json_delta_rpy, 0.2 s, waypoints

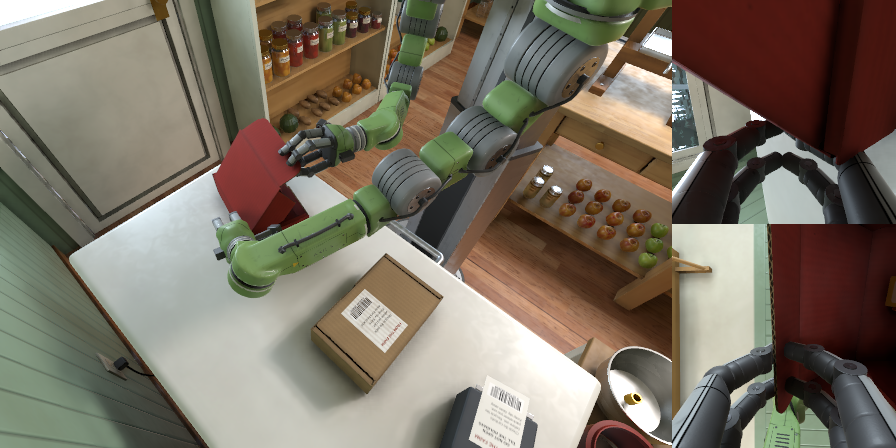R 506 34 1092, 99 12 5, 5 0 -100, 0, tips 18 -6 148, 18 7 146, -18 7 145, -18 -7 146. L 670 63 951, 10 -81 -57, -7 57 -82, 0, tips 18 6 147, 18 -7 147, -18 -8 147, -18 5 146. Base. Camera 656 572 1623, -27 -52 -81, -92 39 5

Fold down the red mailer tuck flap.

{"right": {"position": {"x": 2.4, "y": 1.3, "z": -15.7}, "rotation": {"roll": 1.2, "pitch": -7.9, "yaw": -0.1}, "thumb": {"thumb_x": 0.0, "thumb_y": 19.3, "thumb_z": -10.2}, "index": {"index_x": 0.0, "index_y": -21.4, "index_z": -10.8}, "middle": {"middle_x": 0.0, "middle_y": -19.5, "middle_z": -10.2}, "ring": {"ring_x": 0.0, "ring_y": 21.1, "ring_z": -11.5}}, "left": {"position": {"x": -0.1, "y": 0.1, "z": -0.8}, "rotation": {"roll": 0.0, "pitch": 0.2, "yaw": 0.2}, "thumb": {"thumb_x": 0.0, "thumb_y": -16.1, "thumb_z": -8.6}, "index": {"index_x": 0.0, "index_y": 22.1, "index_z": -12.6}, "middle": {"middle_x": 0.0, "middle_y": 21.6, "middle_z": -11.6}, "ring": {"ring_x": 0.0, "ring_y": -22.1, "ring_z": -12.0}}, "base": {"forward": 0.1, "left": 0.0, "turn_left": 0.0}}
